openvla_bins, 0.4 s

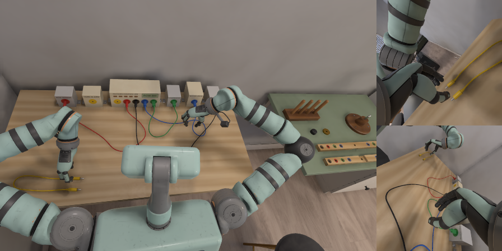R 14 -5 854, -19 55 81, -98 -17 -11, 26, tips 13 20 104, 18 59 105, 4 59 105. L -416 163 741, -18 55 81, -6 -83 55, 26, tips 13 -20 104, 18 -59 105, 3 -59 105. Base. Camera 1653, 19 -55 -81

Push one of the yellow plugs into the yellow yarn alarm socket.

129 128 129 128 128 128 84 128 128 128 128 128 128 128 128 128 129 128 128 128 128 128 85 128 128 128 128 128 128 128 128 128 128 127 128
